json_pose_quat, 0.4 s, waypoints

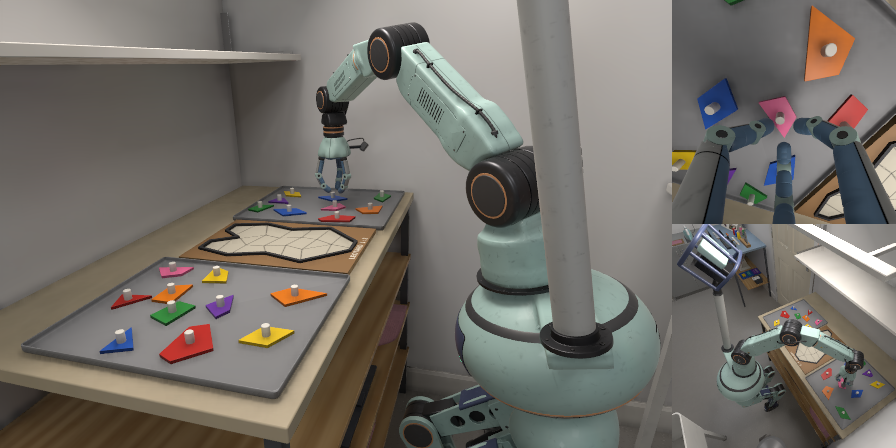R 421 -423 71, 0 0 -100, 0 100 0, 27, tips 0 -21 146, 18 11 147, -18 11 147. Base. Camera 22 818 404, 29 -90 -33, -95 -30 -4
{"arm": {"position": [0.421, -0.423, 0.071], "rotation": [0.001, 0.000, 1.000, 0.002], "gripper": 0.027, "thumb": [0.000, -0.021, 0.146], "index": [0.018, 0.011, 0.147], "middle": [-0.018, 0.011, 0.147]}, "base": [0.000, 0.000, 0.000]}

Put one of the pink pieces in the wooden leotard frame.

{"arm": {"position": [0.424, -0.427, 0.067], "rotation": [0.002, 0.000, 1.000, 0.000], "thumb": [0.000, -0.022, 0.146], "index": [0.019, 0.011, 0.147], "middle": [-0.019, 0.011, 0.147]}}
